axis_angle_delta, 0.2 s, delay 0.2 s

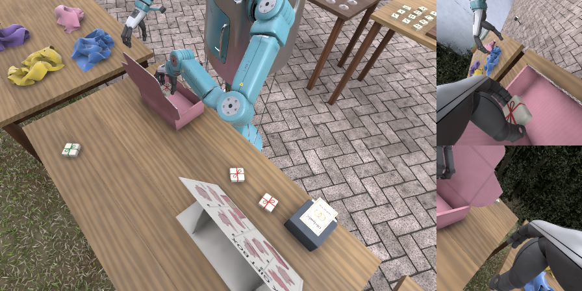R 415 -264 939, 13 6 -99, 89 43 14, 72, tips 15 3 124, 21 90 126, 4 91 125. L 368 43 908, 13 5 -99, -37 93 0, 49, tips 15 -13 124, 21 -77 125, 4 -78 125. Base. Camera 517 841 1669, -25 -49 -83, -92 40 4

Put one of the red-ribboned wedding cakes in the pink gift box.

right position: -0.2 -0.1 0.1; rotation: 0.23 -0.97 -0.02 0.2; thumb: 0.0 0.0 0.0; index: 0.0 0.0 0.0; middle: 0.0 0.0 0.0
left position: -0.2 -0.1 0.1; rotation: 0.23 -0.97 0.06 0.2; gripper: 3.5; thumb: 0.0 -0.7 0.0; index: 0.0 0.5 0.0; middle: 0.0 0.2 0.0
base: -5.3 -1.8 -1.1
